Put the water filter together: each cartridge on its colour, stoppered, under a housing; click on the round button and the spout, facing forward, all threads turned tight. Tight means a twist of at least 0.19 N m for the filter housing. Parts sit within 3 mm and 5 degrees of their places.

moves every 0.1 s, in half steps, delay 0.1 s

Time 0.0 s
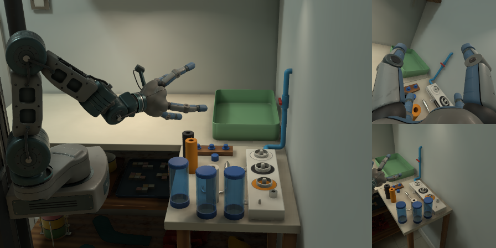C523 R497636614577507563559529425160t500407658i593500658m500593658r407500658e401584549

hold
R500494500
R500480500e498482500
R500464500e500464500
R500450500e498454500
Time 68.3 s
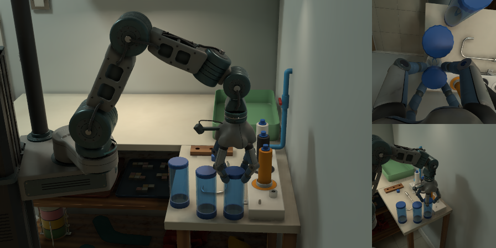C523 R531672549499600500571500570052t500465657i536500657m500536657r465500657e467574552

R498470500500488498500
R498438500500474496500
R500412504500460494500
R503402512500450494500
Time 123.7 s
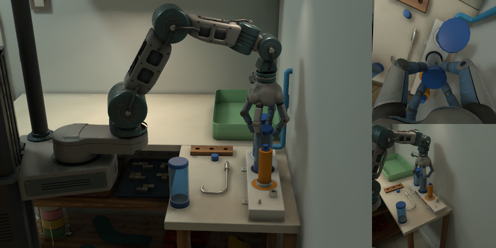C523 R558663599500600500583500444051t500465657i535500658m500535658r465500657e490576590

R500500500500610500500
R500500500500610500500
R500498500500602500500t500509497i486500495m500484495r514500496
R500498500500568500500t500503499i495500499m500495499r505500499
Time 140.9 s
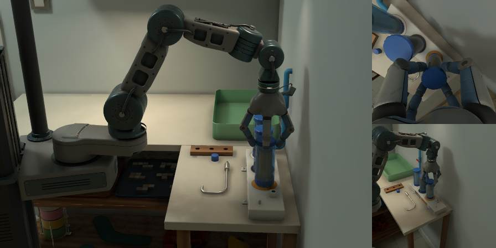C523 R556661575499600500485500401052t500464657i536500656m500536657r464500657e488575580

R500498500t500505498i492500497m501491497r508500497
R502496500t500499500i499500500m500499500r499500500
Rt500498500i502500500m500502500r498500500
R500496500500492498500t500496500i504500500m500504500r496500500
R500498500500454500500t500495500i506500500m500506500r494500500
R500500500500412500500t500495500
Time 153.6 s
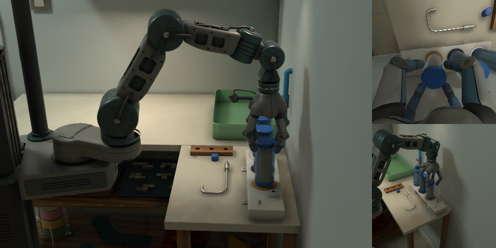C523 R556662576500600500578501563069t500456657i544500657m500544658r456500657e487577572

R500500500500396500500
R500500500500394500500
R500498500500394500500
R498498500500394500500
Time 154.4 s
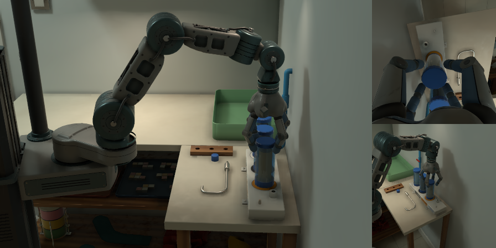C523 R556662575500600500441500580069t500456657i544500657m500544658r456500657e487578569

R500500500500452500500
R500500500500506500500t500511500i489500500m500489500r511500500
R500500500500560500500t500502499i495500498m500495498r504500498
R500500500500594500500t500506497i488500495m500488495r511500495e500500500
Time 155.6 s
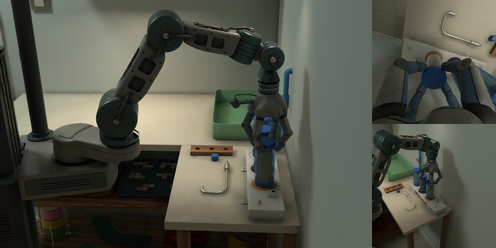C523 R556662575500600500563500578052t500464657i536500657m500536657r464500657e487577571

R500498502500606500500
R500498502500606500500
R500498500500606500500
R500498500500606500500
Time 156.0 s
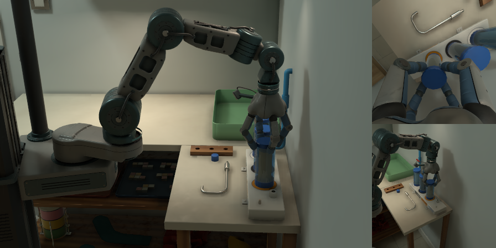C523 R556663575500600500599500512052t500464657i536500657m500536657r464500657e487576574

R500498500500606500500e500500506
R500500500500604500500
R500498500500604500500
R500498502500606500500
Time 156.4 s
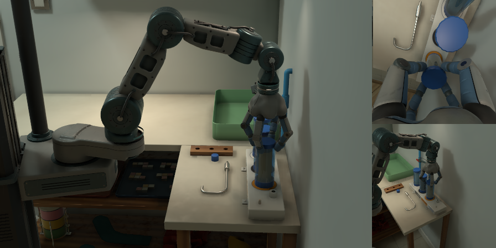C523 R556663575500600500581500441052t500464657i536500657m500536657r464500657e487576575

R500500500500606500500
R500498500500606500500
R500498502500606500500
R500498502500584500500t500505498i491500497m500491497r508500497
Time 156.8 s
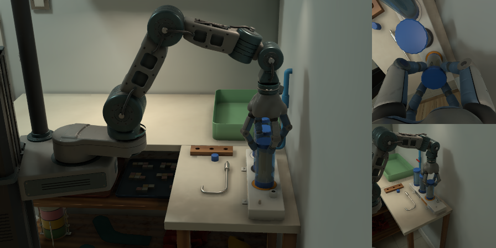C523 R556663575500600500517500401052t500464657i536500657m500536657r464500657e487575578

R500498500500546500500t500499500i501500500m500499500r501500500
R500498500500518500500t500498500i502500500m500502500r498500500
Rt500496500i504500500m500504500r496500500
Rt500494500i506500500m500507500r494500500
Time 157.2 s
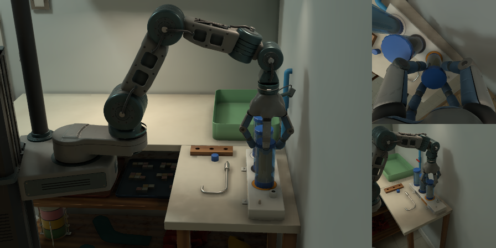C523 R556663575500600500485500401057t500462657i538500657m500538658r462500657e488575580

Rr494500500
Rr496500500
R500502500500492500500m500501500
R500502500500458500500
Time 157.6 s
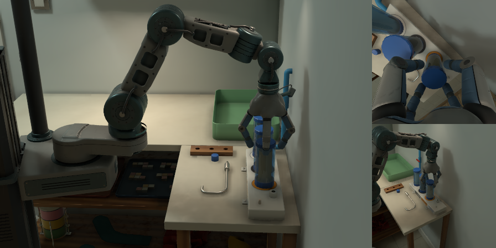C523 R556663575500600500486500401068t500457657i543500657m500544658r456500657e488575580

R500500500500420500500
R500498500500400500500e497502480
R500500500500396500500
R500500498500396500500
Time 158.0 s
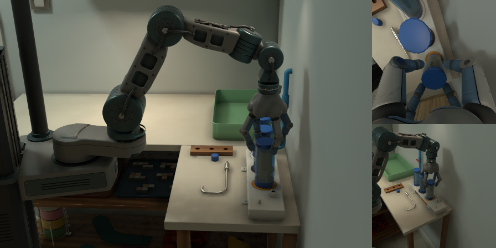C523 R556663576500600500541500409068t500456657i544500657m500544658r456500657e487576578

R500500500500396500500
R500500502500396500500
R500500500500396500500
R500500500500396500500
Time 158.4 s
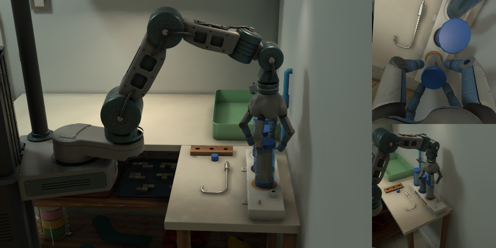C523 R556663576500600500592500462068t500456657i544500657m500544658r456500657e487576575

R500500500500396502500
R500500498500396502500
R500500500500396500500
R498500500500396500500
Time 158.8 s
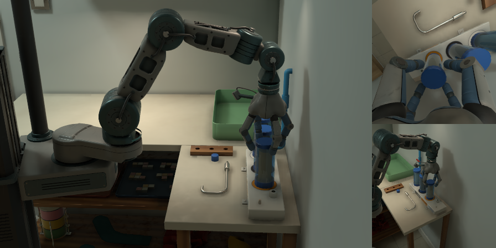C523 R556663575500600500593500536068t500456657i544500657m500544658r456500657e487577573

R500500500500396500500
R500500500500396500500
R500500500500402500500t500505501i494500500m500493500r506500500
R500498500500434500500t500511501i488500500m500487500r512500500
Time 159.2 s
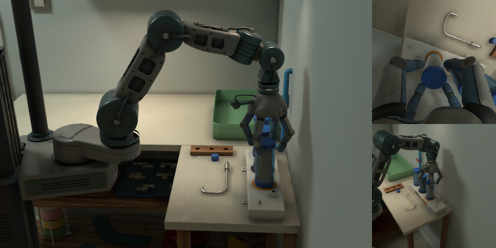C523 R556663575500600500544500590068t500457657i544500657m500544658r456500657e487577572

R500500500500470500500t500511500i488500500r512500500
Rt500503499i495500499m500495499r505500499
Rt500505497i490500496m500489495r509500496
Rt500510495i484500493m500482492r516500493
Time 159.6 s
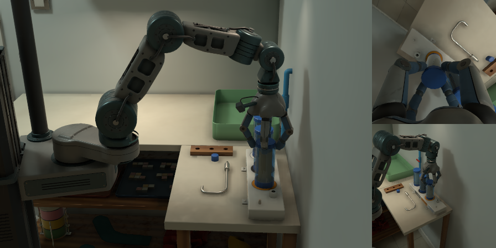C523 R556663575500600500523500597054t500463658i536500658m500536658r464500658e487578571

R500500500500500500500t500512495i482500493m500481492r517500493
R500498500t500511496m500482493
R500498500500522500500
R500498500500564500500
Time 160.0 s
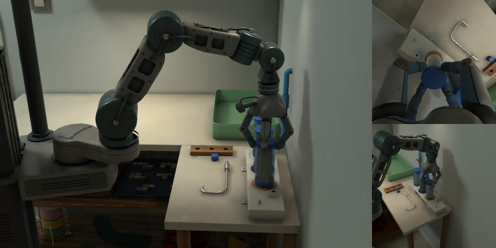C523 R556663575500600500525500597051t500464656i535500657m500535657r465500657e487578571

R500498500500596500500t500510497e500498502
R500498500500606500500
R500498500500608500500
R500498500500608500500
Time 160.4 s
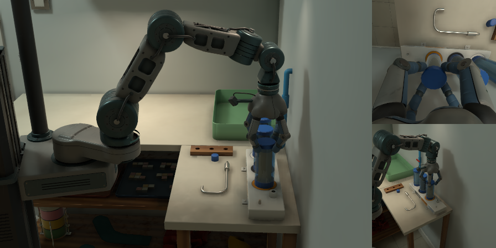C523 R556663575500600500579500561051t500464657i535500657m500535657r465500657e487577572

R500498500500608500500
R500498500500606500500
R500498502500596500500
R500498502500578500500
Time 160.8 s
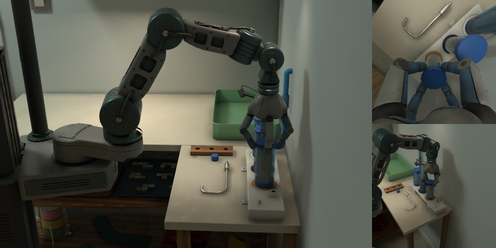C523 R556663575500600500599500489051t500464657i535500657m500535657r465500657e487576574

R500498500500564500500
R500498500500560500500
R500498500500560500500
R500498502500560500500
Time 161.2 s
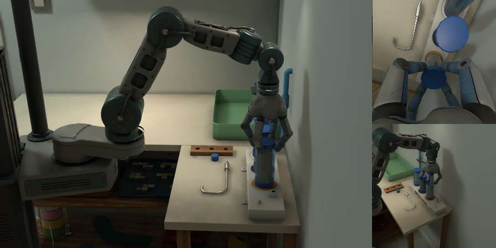C523 R556663575500600500583500444051t500464657i535500657m500535657r465500657e487576576

R500498502500560500500
R500498500500560500500
R498498500500552500500e500500500
R500500500500480500500
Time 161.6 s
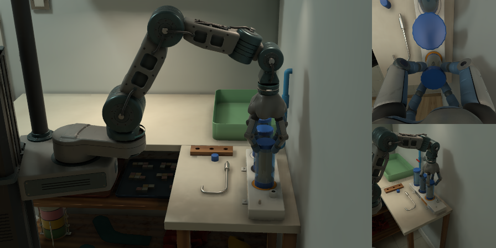C523 R556663575500600500555500416052t500464657i535500657m500535657r464500657e487576577

hold
hold
hold
hold
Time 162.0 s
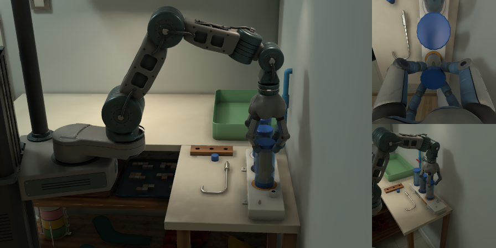C523 R556663575500600500565500424052t500464657i534500657m500535657r463500657e487576576

R498500500500516500500m500483494r519499494
R498500500500530500500t500508498i488499496m500487496r514499496
R498502500500524500500t500503499i496500499m500496499r505500499
Rt500499500i501500500m500501500r499500500
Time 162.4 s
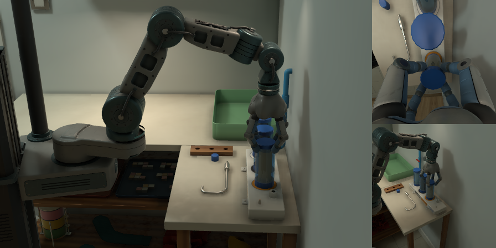C523 R556663575500600500555500416052t500463657i534500657m500535657r463500657e487576577

Rt500497500i503500500m500503500r497500500
Rt500495500i505500500m500505500r495500500
Rt500494500i507500500m500507500r494500500
Rt500496500m500506500r497500500
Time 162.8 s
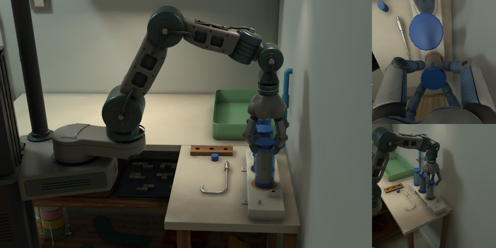C523 R556663575500600500553500415061t500459657i539500657m500539657r459500657e487576577

hold
hold
R500474500500496500500
R496448506500488500500t500499500
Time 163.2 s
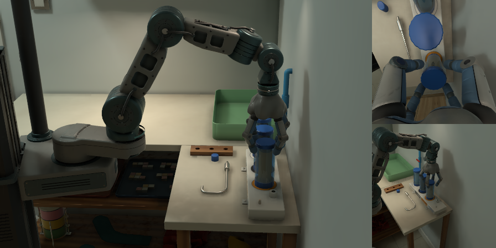C523 R556663575500600500553500415069t500456657i543500657m500544657r457500657e487576577

R484438527500470500500t500503500i495500499m500494499r506500499
R467444554500454500500i497500500m500497500r503500500
R455466577500448500500i496500499m500495499r505500499
R446488590498450500500t500502501i499500501m500499501r501500501
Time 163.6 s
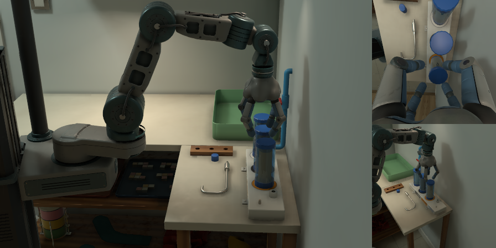C523 R552651583501600500572500431063t500458657i540500657m500541657r460500657e482573579

R444500594498452502500t500503499i496500499m500495499r504500499
R444502594500452502500t500503500i498500501m500498501r501500501
R444508592500450502500t500503499i496500499m500495499r505500499
R444518590500448500500t500502501i499500501m500499501r501500501
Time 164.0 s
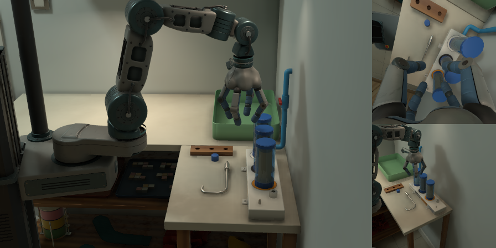C523 R540651602501600500592499460057t500462657i538500657m500537657r463500657e472569585

R446532590500444500500t500502500i496500499m500495499r504500499
R447544583502440502500t500503501i498500501m500499501r501500501
R454560573500436502500t500503499i496500499m500495499r505500499
R462574565500434502500t500503500i498500501m500499500r501500500
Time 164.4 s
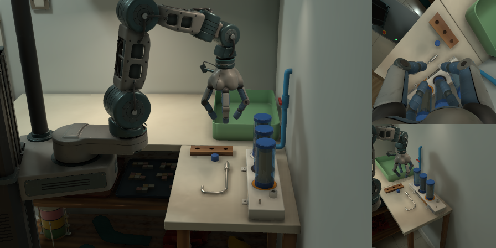C523 R529659620500600500600500501050t500465657i535500657m500534657r466500657e468568589

R469588552500436500500t500503499i496500499m500495499r505500499
R476596538502440500500t500502501i499500501m500499501r501500501
R483596523502446500500t500502499i496500499m500495499r505500499
R491592513502454500500t500501501i500500501m500501501r499500501
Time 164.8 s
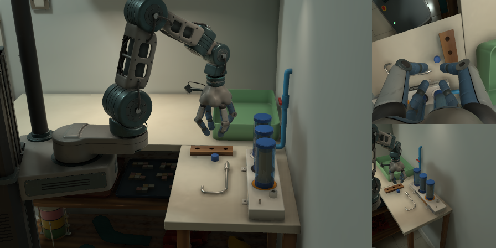C523 R523677630500600500589500545044t500468657i532500657m500531657r469500657e473570596

R496570506500466500500t500503499i496500499m500496499r504500499
R500544502500480500500t500499501i501500501m500501501r499500501
R500520500t500499501m500502501r498500501
R500506498502498500500t500499501
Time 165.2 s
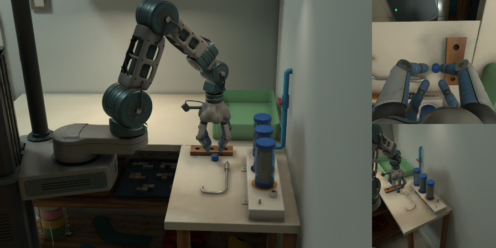C523 R522690632500600499577500564041t500469657i530500657m500529657r471500657e480574602

Rm500502500
R502498500500500500500
R500500500
R500516500
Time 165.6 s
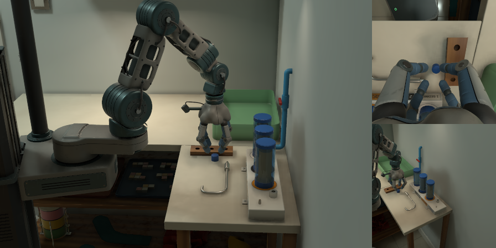C523 R522691632500600500577500564044t500468658i531500658m500531657r469500658e480574602

R502544498
R502554496
R502542498
R500520500t500503499i496500499m500496499r504500499
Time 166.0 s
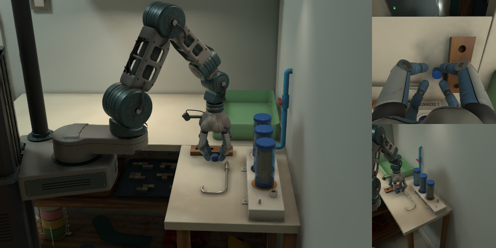C523 R522699631500600500577500564044t500469658i531500658m500532657r469500658e485577605

R500508504t500509496i487500495m500488495r513500495
R500502504t500505500i495500500m500495500r505500500
R500500504t500501500i498500500m500498500r503500500
R500498504t500506498i491500496m500491497r510500496
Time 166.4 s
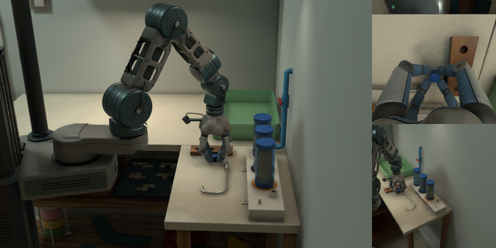C523 R522701632500600500577500564031t500475656i524500656m500525656r476500656e486578606

R500500504t500501500i499500500m500499500r501500500
R500500504t500508497i488500495m500488495r512500495
Rt500514493i477500488m500477488r523500487
Rt500518490i471500482m500472483r529500482
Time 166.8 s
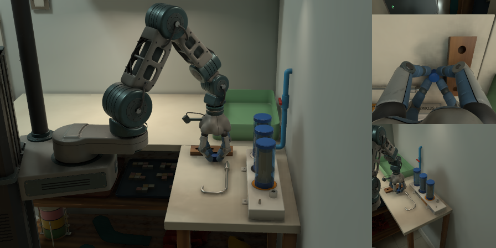C523 R522701633500600500577500564022t500479655i520500655m500520655r480500655e486578607

Rt500514493i476500485m500477486r525500485
Rt500515492i473500483m500474484r527500483
Ri472500482m500474483r528500482
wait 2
R500466498
R500432496
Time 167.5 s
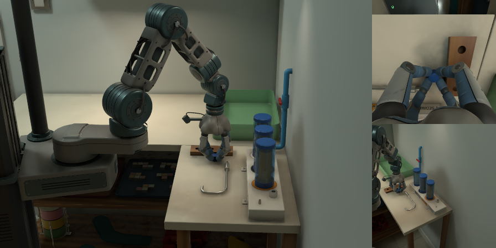C523 R522701633500600500577500564019t500481654i519500654m500519654r481500655e486578607

R499404488
R501394478
R501394460500498502500
R502404442500494502500
